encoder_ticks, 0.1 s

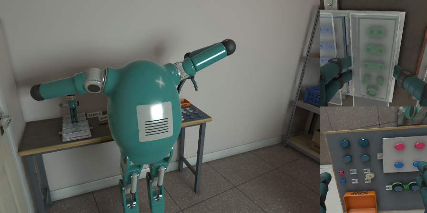R joints 72 127 -71 137 105 -69 -62, 251 -422 221, 0 -1 -100, 0 100 -1, 126, tips 0 -75 146, 12 74 147, -12 74 147. L joints 46 71 -46 100 -100 88 36, 398 366 41, -16 0 -99, 99 0 -16, 53, tips 0 34 145, 12 -36 146, -12 -36 146. Torso joints 471. Base. Camera -1121 347 722, 86 -35 -38, -37 -93 1
2866,3490,1245,3609,3244,1261,1347,126,0,-75,146,12,74,147,-12,74,147,2575,2857,1523,3184,912,3049,2454,53,0,34,145,12,-36,146,-12,-36,146,471,0,0,2048

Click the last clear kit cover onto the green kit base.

2867,3489,1247,3609,3244,1259,1350,126,0,-75,146,12,74,147,-12,74,147,2572,2852,1519,3177,906,3043,2451,38,0,16,140,12,-21,144,-12,-21,143,470,0,0,2048
